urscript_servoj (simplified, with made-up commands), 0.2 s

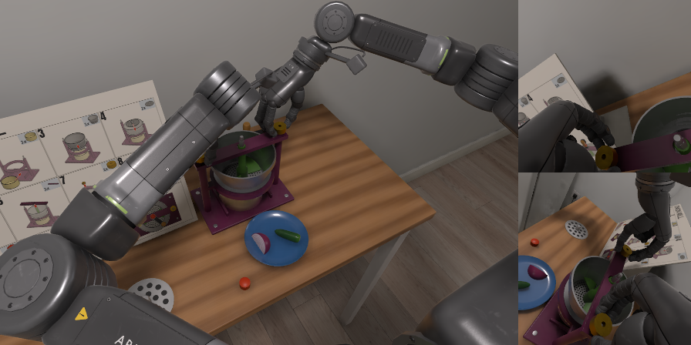R joints 89 23 -75 74 106 -73 -42, 535 -18 187, 0 0 -100, 1 100 0, 20, tips 13 31 123, 23 67 125, 6 64 124, -10 41 61, -21 40 55. L joints 85 37 -72 106 50 -98 78, 537 160 187, 0 0 -100, -95 -30 0, 24, tips 15 -26 125, 23 -64 125, 7 -65 125, -10 -40 66, -22 -39 59. Torso joints 268. Base. Camera 73 301 666, 57 -34 -75, -48 -87 2
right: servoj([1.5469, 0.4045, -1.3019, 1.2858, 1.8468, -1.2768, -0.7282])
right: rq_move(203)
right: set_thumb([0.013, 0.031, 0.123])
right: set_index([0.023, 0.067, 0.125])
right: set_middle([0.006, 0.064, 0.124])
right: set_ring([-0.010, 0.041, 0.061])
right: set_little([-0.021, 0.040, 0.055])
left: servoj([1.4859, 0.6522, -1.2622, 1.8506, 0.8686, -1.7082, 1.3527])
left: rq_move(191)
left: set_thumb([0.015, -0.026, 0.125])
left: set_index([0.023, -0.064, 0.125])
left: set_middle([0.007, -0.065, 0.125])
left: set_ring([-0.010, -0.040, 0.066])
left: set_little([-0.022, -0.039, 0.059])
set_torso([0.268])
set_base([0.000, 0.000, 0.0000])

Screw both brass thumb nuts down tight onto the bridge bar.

right: servoj([1.5861, 0.5002, -1.3885, 1.5326, 1.5779, -1.0871, -0.0944])
right: rq_move(243)
right: set_thumb([0.017, 0.045, 0.119])
right: set_index([0.023, 0.061, 0.123])
right: set_middle([0.006, 0.058, 0.122])
right: set_ring([-0.010, 0.041, 0.058])
right: set_little([-0.020, 0.040, 0.054])
left: servoj([1.4513, 0.7689, -1.2149, 1.8631, 1.0066, -1.4204, 0.8913])
left: rq_move(241)
left: set_thumb([0.016, -0.041, 0.121])
left: set_index([0.023, -0.058, 0.124])
left: set_middle([0.006, -0.061, 0.123])
left: set_ring([-0.010, -0.040, 0.063])
left: set_little([-0.021, -0.039, 0.057])
set_base([0.000, 0.000, -0.0001])
